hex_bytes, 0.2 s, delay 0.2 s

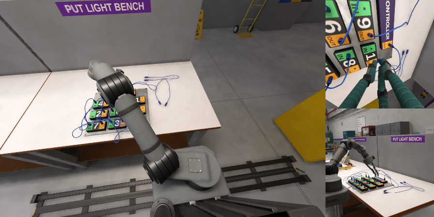R -221 584 558, 22 88 43, -69 -17 70, 17. Base. Head -8 55. Camera 709, 0 82 57, 100 0 0

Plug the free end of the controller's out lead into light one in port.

8327F682A7F97F7816F30800800800800800
